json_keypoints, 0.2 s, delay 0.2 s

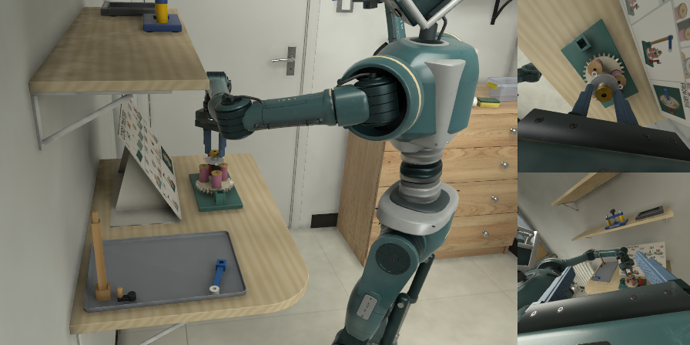R 355 -270 572, 27 96 -7, 95 -28 -12, 110. L 551 139 143, 0 0 -100, 100 6 0, 38. Base. Camera -305 1224 729, 49 -76 -43, -83 -56 4
{"right": {"points": [322.2, -385.5, 580.8, 292.6, -252.3, 580.5, 416.5, -288.2, 564.4]}, "left": {"points": [550.4, 138.7, 262.6, 579.7, 140.9, 142.6, 521.5, 137.1, 142.5]}, "base": [0.0, 0.0, 0.000]}

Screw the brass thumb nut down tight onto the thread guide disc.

{"right": {"points": [322.2, -385.5, 581.0, 292.5, -252.3, 580.8, 416.4, -288.2, 564.6]}, "left": {"points": [550.1, 138.3, 262.7, 571.1, 145.4, 142.8, 529.9, 131.8, 142.7]}, "base": [-0.3, 0.0, 0.000]}
